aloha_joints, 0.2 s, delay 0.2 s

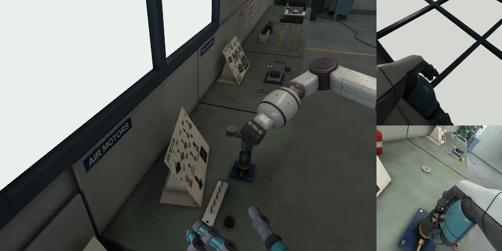R joints 104 45 -109 106 65 -103 153, 655 -294 116, 4 0 -100, 1 -100 0, 49, tips 22 20 153, 34 90 155, 9 89 155. L joints 30 26 37 134 49 -49 70, 571 455 600, 79 -59 17, -50 -77 -39, 119, tips 21 14 152, 30 -130 154, 6 -130 154. Torso joints 532. Base. Camera 525 738 1003, 32 -75 -58, -93 -37 -2
[0.529, 0.446, 0.643, 2.341, 0.847, -0.849, 1.225, 1.00, 0.021, 0.014, 0.152, 0.030, -0.130, 0.154, 0.006, -0.130, 0.154, 1.823, 0.792, -1.903, 1.848, 1.139, -1.805, 2.663, 0.42, 0.022, 0.020, 0.153, 0.034, 0.090, 0.155, 0.009, 0.089, 0.155, 0.532, 0.000, 0.000, 0.000]

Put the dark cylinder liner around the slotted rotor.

[0.527, 0.446, 0.645, 2.344, 0.848, -0.849, 1.226, 1.00, 0.021, 0.013, 0.152, 0.030, -0.130, 0.154, 0.006, -0.130, 0.154, 1.810, 0.792, -1.904, 1.847, 1.129, -1.799, 2.670, 0.29, 0.023, 0.048, 0.147, 0.032, 0.075, 0.151, 0.009, 0.077, 0.151, 0.533, 0.000, 0.000, 0.000]
